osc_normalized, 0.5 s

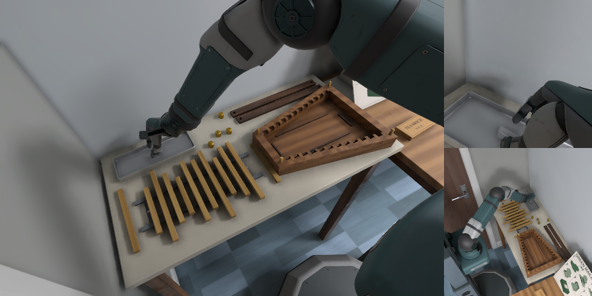R 672 354 38, 2 44 -90, 100 -5 0, 14, tips 15 26 125, 16 67 126, 6 44 74. Base. Camera 142 357 594, 58 -25 -78, -49 -87 -9

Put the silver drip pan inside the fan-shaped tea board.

[0.000, 0.006, -0.104, 0.009, -0.007, 0.006, 0.71, 0.000, 0.000, 0.000, 0.000, 0.000, 0.000, 0.000, 0.000, 0.000, 0.000, 0.000, 0.000]
